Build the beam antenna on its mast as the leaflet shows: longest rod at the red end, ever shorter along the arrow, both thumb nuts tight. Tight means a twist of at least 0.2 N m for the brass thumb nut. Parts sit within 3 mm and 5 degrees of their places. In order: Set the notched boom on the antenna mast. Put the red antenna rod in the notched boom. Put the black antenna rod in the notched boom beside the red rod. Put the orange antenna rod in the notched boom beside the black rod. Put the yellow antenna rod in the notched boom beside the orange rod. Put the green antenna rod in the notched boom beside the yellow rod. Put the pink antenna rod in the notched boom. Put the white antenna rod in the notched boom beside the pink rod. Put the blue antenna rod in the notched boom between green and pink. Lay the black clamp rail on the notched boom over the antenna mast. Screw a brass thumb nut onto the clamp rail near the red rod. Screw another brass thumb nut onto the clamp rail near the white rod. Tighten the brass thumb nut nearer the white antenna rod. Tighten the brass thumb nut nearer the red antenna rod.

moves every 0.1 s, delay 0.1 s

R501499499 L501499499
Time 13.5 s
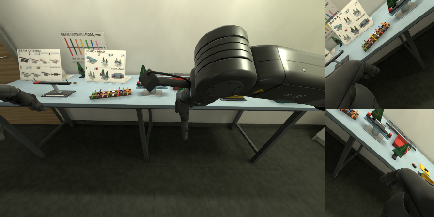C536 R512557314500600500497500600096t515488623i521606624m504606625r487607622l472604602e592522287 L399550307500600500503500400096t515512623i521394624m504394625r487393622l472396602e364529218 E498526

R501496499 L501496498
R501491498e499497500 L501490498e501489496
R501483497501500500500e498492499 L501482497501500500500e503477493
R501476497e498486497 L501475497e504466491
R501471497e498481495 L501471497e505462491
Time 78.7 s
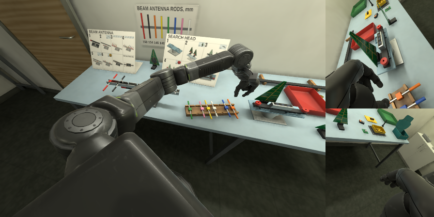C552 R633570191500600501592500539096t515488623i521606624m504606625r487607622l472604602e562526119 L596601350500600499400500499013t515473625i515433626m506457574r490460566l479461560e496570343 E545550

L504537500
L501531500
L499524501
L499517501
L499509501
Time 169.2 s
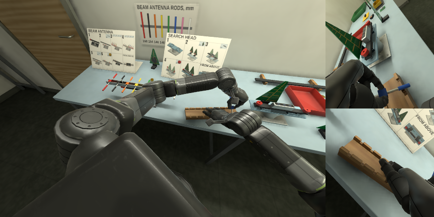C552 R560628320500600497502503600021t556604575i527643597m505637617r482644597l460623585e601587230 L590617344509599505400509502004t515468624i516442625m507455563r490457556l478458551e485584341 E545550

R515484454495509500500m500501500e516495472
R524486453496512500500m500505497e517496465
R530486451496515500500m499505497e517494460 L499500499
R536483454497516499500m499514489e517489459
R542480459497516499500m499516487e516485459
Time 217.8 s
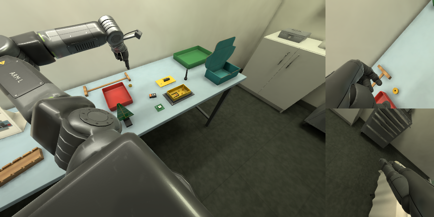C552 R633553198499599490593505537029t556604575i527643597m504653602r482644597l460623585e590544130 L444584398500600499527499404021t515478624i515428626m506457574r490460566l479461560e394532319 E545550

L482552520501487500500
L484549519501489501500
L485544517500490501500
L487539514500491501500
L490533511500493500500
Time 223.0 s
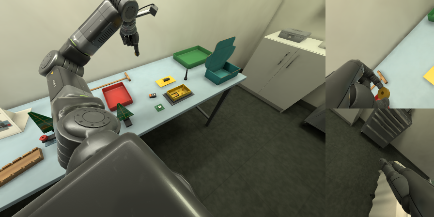C552 R633553198499599490593505537029t556604575i527643597m504653602r482644597l460623585e589544130 L462562395500600500531500405011t515472624i515437625m506455562r490457556l478458551e408550337 E545550

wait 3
L501500501
hold
hold
L501500500 B498501503
B492504512
B483509525
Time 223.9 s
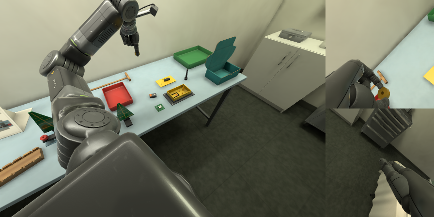C552 R633553198499599490593505537029t556604575i527643597m504653602r482644597l460623585e589544129 L462562395500600500531500405011t515472624i515437625m506455562r490457556l478458551e408550337 E545550

B475513538
B466517550
B459520560
B453523569
B449524575
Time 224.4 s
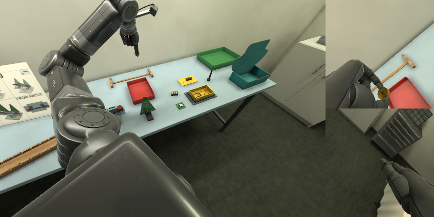C552 R633553198499599490593505537029t556604575i527643597m504653602r482644597l460623585e589543127 L461562394500600500531500405011t515472624i515437625m506455562r490457556l478458551e413550339 E545550

B447525578
B445525580
B446525579
B449524575
B453522569
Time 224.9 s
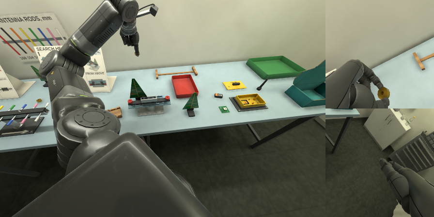C552 R633553198499599489593505537029t556604575i527643597m504653602r482644597l460623585e590544128 L462562395501600500531499405011t515472624i515437625m506455562r490457556l478458551e414550339 E545550

B458520563
B465517552
B473513540
B482509527
B492505514
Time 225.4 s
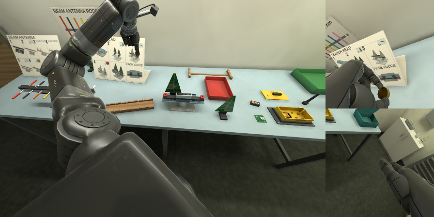C552 R634552198499599489593505537029t556604575i527643597m504653602r482644597l460623585e591544130 L462562395501600500531500405011t515472624i515437625m506455562r490457556l478458551e412550338 E545550

B497505508
L503500502 B498510513
B496520527
L495500501500499500500 B493531541
B489540552
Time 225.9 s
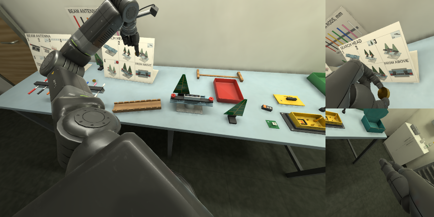C551 R633554198498599490593505537029t556604575i527643597m504653602r482644597l460623585e587544128 L461562395500600500531500405011t516472624i515437625m506455562r490457556l478458551e409550338 E545550

B487546562
B485552570
B484556575
B483559580
B483559581
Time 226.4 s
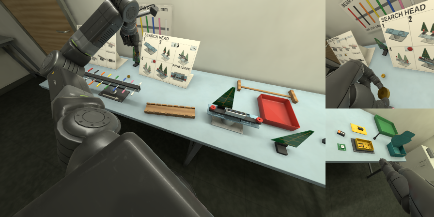C552 R633553198499599490593505537029t556604575i527643597m504653602r482644597l460623585e588544125 L462562395500600500531500405011t516472624i515437625m506455562r490457556l478458551e414550337 E545550

B483558579
B484555575
B486550568
B488544560
B490536549
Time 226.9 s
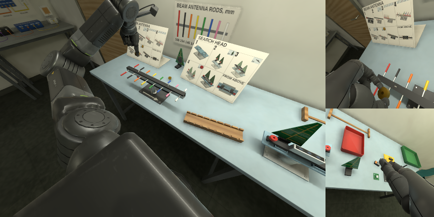C552 R633552198499599489593505537029t556604575i527643597m504653602r482644597l460623585e590544126 L462563394500600499531499405011t515472624i515437625m506455562r490457556l478458551e413550336 E545550

R503501498 B492528537
B495519525
B498508511
hold
hold
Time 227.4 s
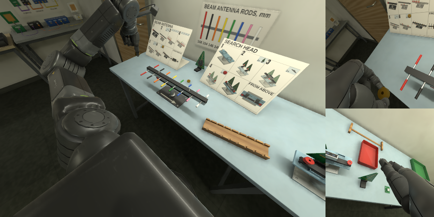C552 R634552197499599489593505537029t556604575i527643597m504653602r482644597l460623585e590543129 L462563394501600500531499405011t515472624i515437625m506455562r490457556l478458551e410550336 E545550

hold
hold
hold
hold
hold
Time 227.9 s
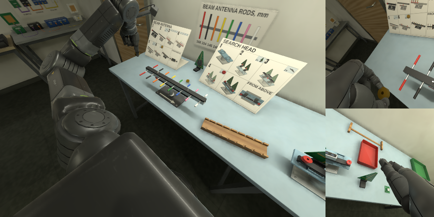C552 R633553198499599490593505537029t556604575i527643597m504653602r482644597l460623585e590544130 L462562395500600500531500405011t515472624i515437625m506455562r490457556l478458551e409550337 E545550

hold
L508505503
L515513506500501500500
L523522510
L529528513500502500500
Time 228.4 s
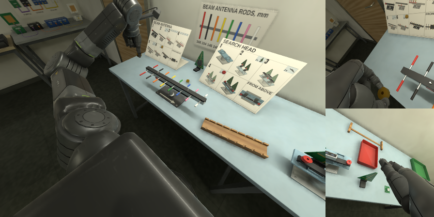C552 R633553198499599490593505537029t556604575i527643597m504653602r482644597l460623585e589544130 L465565396500600500531500405011t515472624i515437625m506455562r490457556l478458551e410552338 E545550

L534532515500502500500
L537534516500503500500
L535532515
L531530513501502500500
L524527510
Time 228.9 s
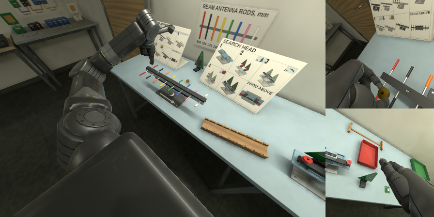C552 R633553198499599490593505537029t556604575i527643597m504653602r482644597l460623585e589544130 L480580402500600499528499404011t516472624i515437625m506455562r490457556l478458551e421561344 E545550

L517525507500501500500
L509521504500501500500
L503517502
L500510500
hold
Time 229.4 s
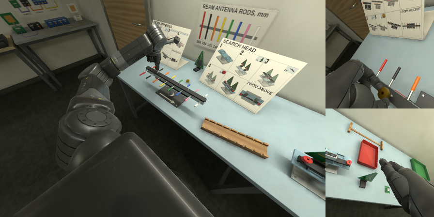C552 R633553198499599490593505537029t556604575i527643597m504653602r482644597l460623585e589544130 L486591405500600500526500403011t515472624i515437625m506455562r490457556l478458551e426566345 E545550

L500500500i501510497
hold
hold
L501500500
L502502501
L503504501
